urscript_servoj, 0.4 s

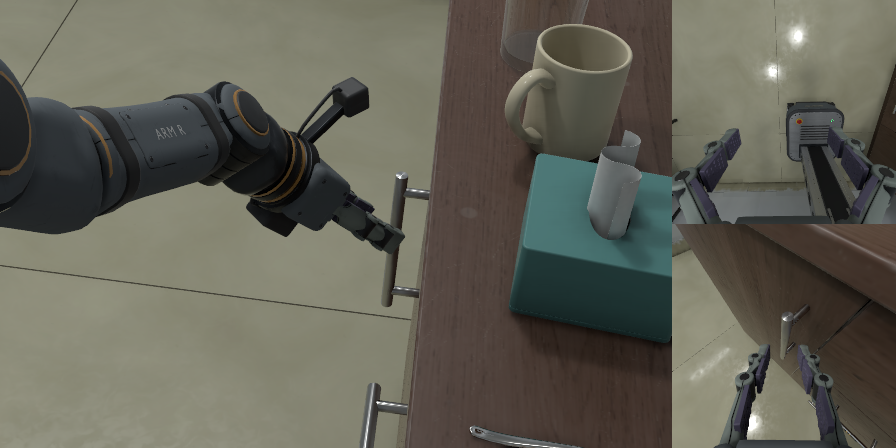R joints 8 26 52 -17 -31 63, 507 -568 696, 47 -54 -70, -74 -67 2, 37. L joints 2 0 109 0 -111 0, 423 216 843, 0 0 -100, 0 -100 0, 106. Torso joints 761. Camera -296 -599 1366, 76 6 -64, 13 -99 6
servoj([0.1415, 0.4530, 0.9048, -0.2981, -0.5456, 1.0975]) # right
rq_move(166) # right
servoj([0.0314, -0.0018, 1.8995, -0.0037, -1.9296, -0.0013]) # left
rq_move(0) # left
set_torso([0.761])

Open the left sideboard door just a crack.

servoj([0.3032, 0.4148, 0.6047, -0.5720, -0.3961, 1.3389]) # right
servoj([0.0305, -0.0011, 1.9008, -0.0023, -1.9306, -0.0007]) # left
